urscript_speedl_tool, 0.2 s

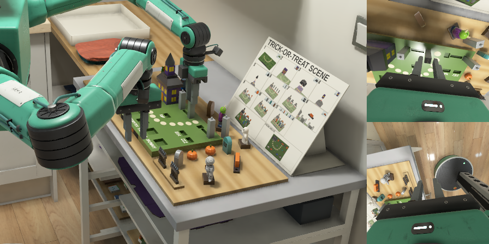R -81 702 1305, 0 100 0, -91 0 -41, 27. L 66 807 1758, 0 100 0, 40 0 -92, 27. Base. Camera 1709, 2 45 89, 100 -5 0

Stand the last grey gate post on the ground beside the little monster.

speedl(in_tool([-0.001, 0.001, -0.001, 0.00, 0.00, 0.00]), a=5) # right
rq_move(192) # right
speedl(in_tool([0.031, 0.060, -0.079, 0.00, 0.00, 0.59]), a=5) # left
rq_move(171) # left
set_base([0.000, 0.000, 0.00])
